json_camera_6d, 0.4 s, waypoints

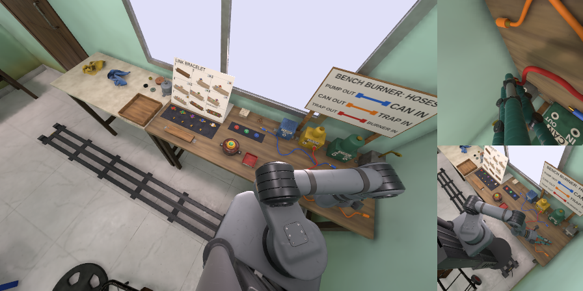R 712 238 771, 92 9 39, -37 54 76, 17. Base. Head 28 62. Camera 870, 0 -47 -88
{"arm": {"position": [0.712, 0.238, 0.771], "rotation": [0.141, 0.840, -0.524, -0.369, 0.535, 0.760], "gripper": 0.017}, "base": [0.000, 0.000, 0.000], "head": [0.488, 1.076]}

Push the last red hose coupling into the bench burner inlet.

{"arm": {"position": [0.763, 0.197, 0.794], "rotation": [0.560, 0.665, -0.495, -0.242, 0.702, 0.670], "gripper": 0.000}, "base": [0.000, 0.000, 0.000], "head": [0.491, 1.076]}
